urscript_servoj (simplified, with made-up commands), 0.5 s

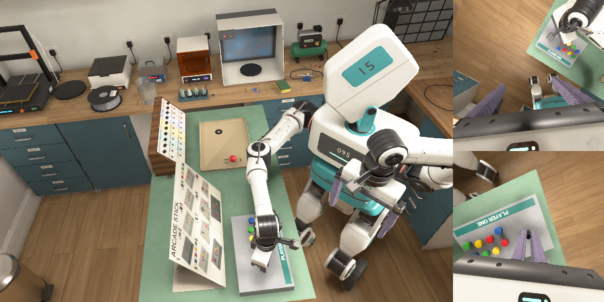R joints 93 -2 -85 47 -92 95 -61, 568 6 915, 0 0 -100, 94 35 0, 12. L joints 157 23 -128 76 -33 104 -141, 404 176 1224, 0 0 -100, 0 -100 0, 128. Torso joints 305. Base. Camera 924 288 1951, -45 -53 -72, -71 70 -7
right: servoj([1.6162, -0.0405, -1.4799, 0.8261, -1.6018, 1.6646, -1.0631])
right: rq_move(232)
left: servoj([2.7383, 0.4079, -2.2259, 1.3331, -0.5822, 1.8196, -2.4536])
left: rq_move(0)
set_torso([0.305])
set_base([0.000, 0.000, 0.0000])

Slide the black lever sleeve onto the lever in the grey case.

right: servoj([1.5811, -0.0343, -1.4968, 0.8400, -1.6164, 1.6302, -1.0570])
right: rq_move(254)
set_base([0.000, 0.000, -0.0001])
